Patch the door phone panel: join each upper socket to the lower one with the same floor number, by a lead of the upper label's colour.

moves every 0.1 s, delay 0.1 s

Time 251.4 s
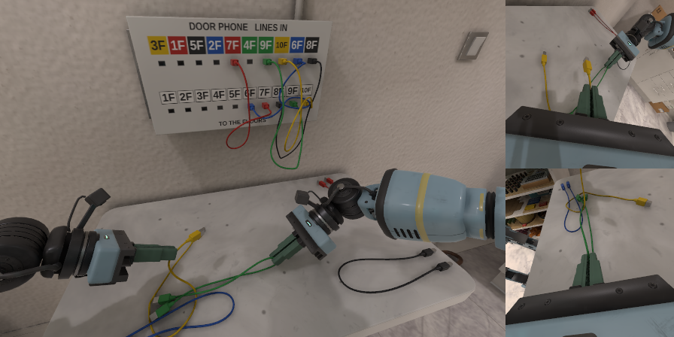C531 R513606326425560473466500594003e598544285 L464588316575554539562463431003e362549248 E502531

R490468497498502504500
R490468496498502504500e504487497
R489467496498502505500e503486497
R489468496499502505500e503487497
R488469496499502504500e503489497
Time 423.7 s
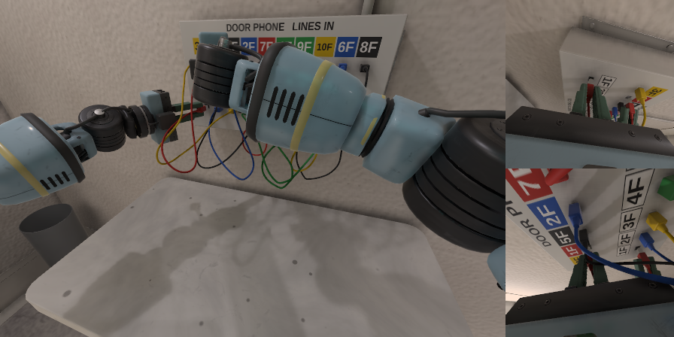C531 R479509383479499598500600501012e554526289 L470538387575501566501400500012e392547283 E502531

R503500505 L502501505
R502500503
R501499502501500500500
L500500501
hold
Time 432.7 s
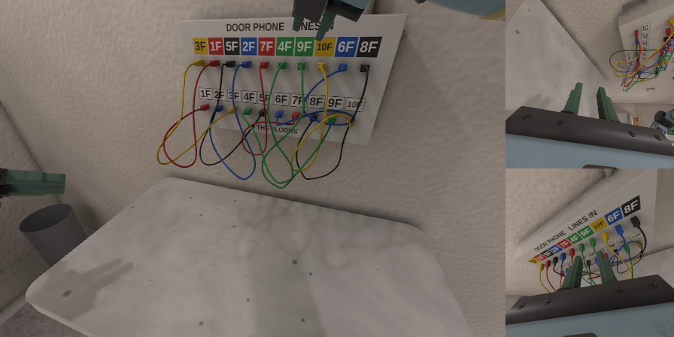C531 R524494349509547588590535473028e584503277 L410561335576541550558422475028e356547232 E502531

hold
hold
hold
R510500491
R521501480
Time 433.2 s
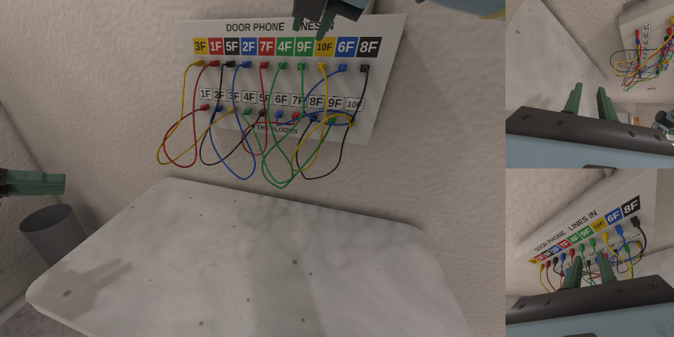C531 R524495349509547588590535472028e584503277 L410561335576541550558423475028e356547232 E502531

R531503472500498500500
R535508468500497501500
R536517470500494502500
R535525474499491502500
R535531476498490502500e552528475
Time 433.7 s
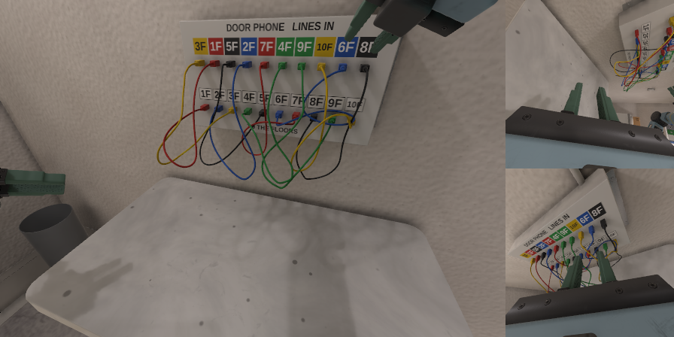C531 R541500334502547589591537479028e605508271 L410561335576541550558423475028e356547232 E502531

R534532476497491501500
R535531475496492500500
R535529474496492498500
R534529473497493496500
R533529472498495494500
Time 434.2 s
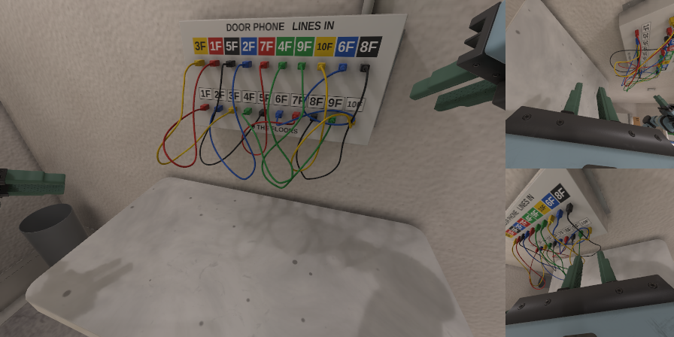C531 R561516320488551585593535492028e630524254 L410561335576541550558423475028e356547232 E502531

R527525476499496493500
R520520481499497494500
R513514487499498496500
R508508492500499497500
R504504496
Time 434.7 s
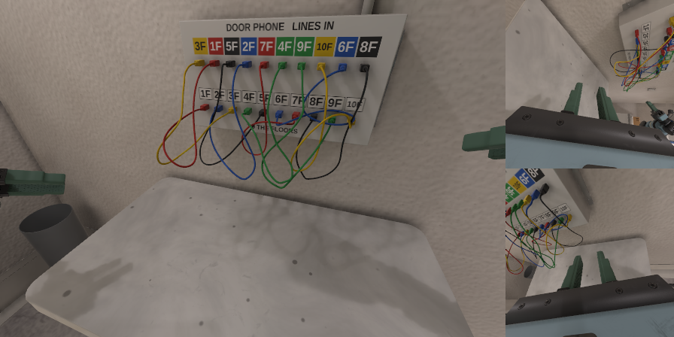C531 R572527309488553584597525498028e641533237 L410561335576541550558423475028e356547232 E502531

hold
hold
hold
hold
hold
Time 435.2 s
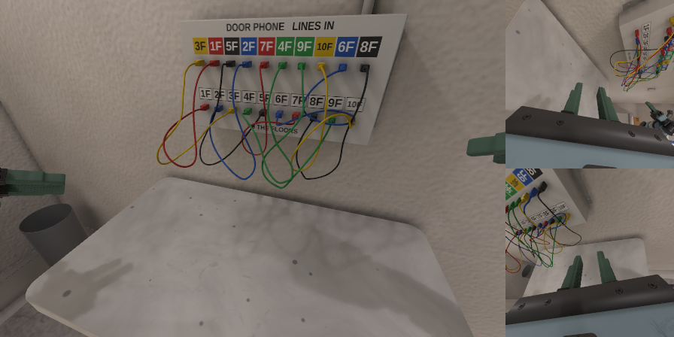C531 R573528308489553584597524498028e642534235 L410561335576541550558423475028e356547232 E502531

hold
hold
hold
hold
hold
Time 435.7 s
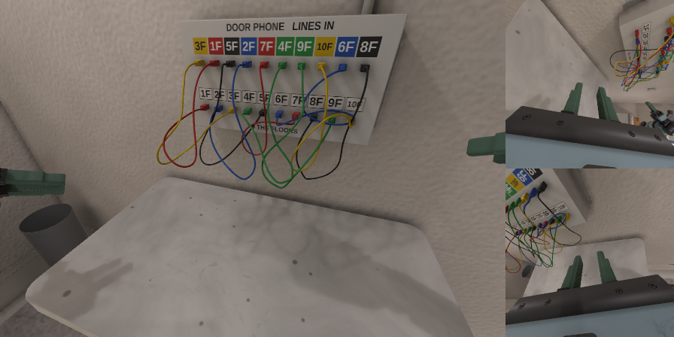C531 R573528309489553584597525498028e642534235 L410561335576541550558423475028e356547232 E502531

done
